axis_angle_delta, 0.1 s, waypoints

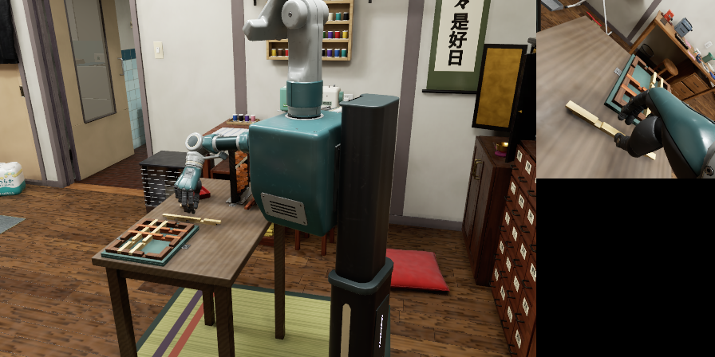R 610 -200 816, 1 0 -100, -32 95 0, 21, tips 15 29 124, 24 65 126, 7 65 125, -9 40 66, -21 39 60. Base. Camera -408 782 1440, 54 -76 -35, -82 -57 -2

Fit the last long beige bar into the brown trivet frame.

position: 0.0 0.0 -0.4; rotation: -0.49 -0.31 -0.81 0.5; gripper: 2.1; thumb: 0.0 0.0 0.0; index: 0.0 0.0 0.0; middle: 0.0 0.0 0.0; little: 0.0 0.0 0.0
base: 0.0 0.0 0.0
